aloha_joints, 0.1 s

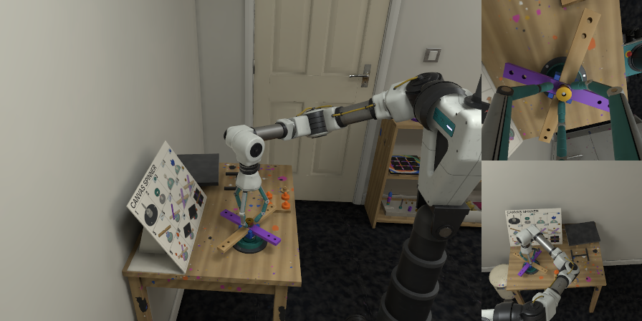R joints 56 31 -57 84 -121 99 88, 555 -116 92, 0 0 -100, -69 72 0, 38, tips 0 -25 199, 23 13 199, -22 12 199. Torso joints 438. Base. Camera 506 871 900, 7 -86 -50, -100 -7 0
[0.978, 0.545, -1.000, 1.468, -2.105, 1.723, 1.542, 0.22, 0.000, -0.025, 0.199, 0.023, 0.013, 0.199, -0.022, 0.012, 0.199, 0.438, 0.000, 0.000, 0.000]

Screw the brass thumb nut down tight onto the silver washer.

[1.028, 0.564, -1.084, 1.462, -2.050, 1.674, 0.956, 0.21, 0.000, -0.025, 0.199, 0.022, 0.013, 0.199, -0.022, 0.012, 0.199, 0.438, 0.000, 0.000, 0.000]
